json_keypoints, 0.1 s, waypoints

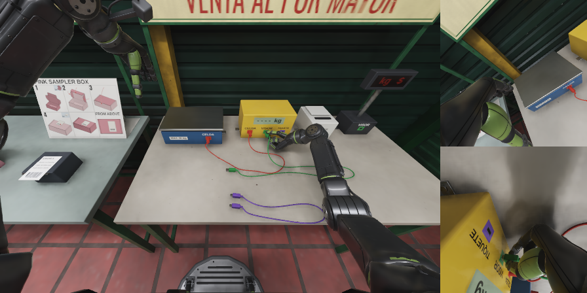R 677 -249 846, 70 71 -7, -13 3 -99, 0, tips 14 36 124, 16 57 126, 7 45 63, -10 43 56, -22 42 51. L 544 221 1159, 0 0 -100, -100 0 0, 96, tips 15 12 123, 21 -106 124, 4 -106 125, -13 -107 122, -28 -104 102. Base. Camera 102 -1 1342, 70 0 -71, 0 -100 0
{"right": {"points": [592.3, -334.2, 854.2, 678.1, -249.6, 856.1, 675.5, -249.0, 836.1], "thumb": [13.5, 35.9, 124.5], "index": [15.7, 57.5, 126.4], "middle": [6.6, 44.7, 62.7], "ring": [-10.0, 43.3, 55.6], "little": [-21.9, 42.0, 51.0]}, "left": {"points": [544.3, 220.6, 1279.0, 486.1, 220.7, 1159.1, 602.1, 220.7, 1158.9], "thumb": [15.1, 12.0, 123.1], "index": [21.1, -105.6, 124.2], "middle": [4.0, -106.2, 125.3], "ring": [-12.5, -106.9, 121.5], "little": [-28.1, -104.4, 102.2]}, "base": [0.0, 0.0, 0.000]}

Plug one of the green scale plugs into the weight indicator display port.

{"right": {"points": [597.4, -333.4, 855.9, 682.4, -248.1, 859.5, 680.1, -247.4, 839.6], "thumb": [17.8, 58.7, 116.0], "index": [20.4, 32.1, 115.5], "middle": [6.5, 44.2, 63.0], "ring": [-10.3, 42.7, 55.8], "little": [-21.3, 41.4, 51.1]}, "left": {"points": [545.0, 221.2, 1278.5, 486.8, 221.2, 1158.6, 602.8, 221.2, 1158.5]}, "base": [0.1, -0.7, 0.000]}
